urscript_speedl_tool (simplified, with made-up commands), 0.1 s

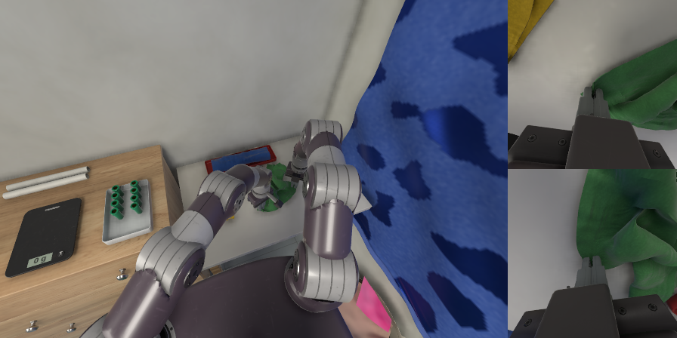R 187 819 549, 0 100 0, -93 0 38, 4. L 27 819 434, 1 100 1, 79 -1 61, 5. Base. Head -20 52. Camera 833, 0 79 61, 100 0 0

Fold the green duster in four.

right: speedl(in_tool([-0.001, 0.000, 0.000, 0.01, 0.05, 0.00]), a=5)
right: rq_move(255)
left: speedl(in_tool([0.000, 0.000, 0.000, 0.00, 0.00, 0.00]), a=5)
left: rq_move(255)
set_base([0.000, 0.000, 0.00])
set_head([0.00, 0.00])
